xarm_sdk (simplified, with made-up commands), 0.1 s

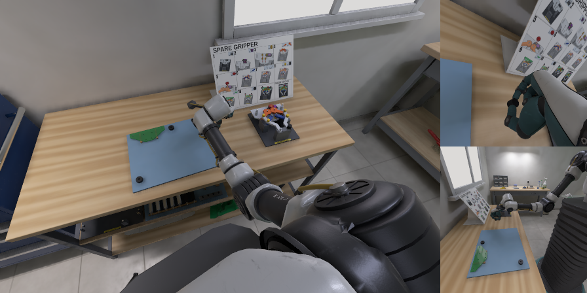R 572 -359 863, 4 -3 -100, 72 -69 5, 5, tips 18 32 106, 18 60 108, 7 45 63, -10 43 56, -22 42 51. Base. Head -31 53. Camera 60 -42 1494, 51 -31 -80, -52 -85 0
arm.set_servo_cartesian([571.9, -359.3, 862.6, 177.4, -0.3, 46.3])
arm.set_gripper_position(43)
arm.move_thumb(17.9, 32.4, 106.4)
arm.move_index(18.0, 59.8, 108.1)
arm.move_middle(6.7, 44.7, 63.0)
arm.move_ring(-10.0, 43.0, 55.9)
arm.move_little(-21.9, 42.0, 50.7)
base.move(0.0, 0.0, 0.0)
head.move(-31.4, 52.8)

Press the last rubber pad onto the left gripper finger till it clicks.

arm.set_servo_cartesian([534.8, -399.7, 875.9, 177.3, 0.1, 40.3])
arm.set_gripper_position(0)
arm.move_thumb(18.4, 40.9, 101.4)
arm.move_index(20.0, 49.8, 103.1)
arm.move_middle(6.7, 44.7, 63.2)
arm.move_ring(-10.1, 43.3, 55.8)
arm.move_little(-21.4, 41.6, 51.0)
head.move(-31.3, 52.8)
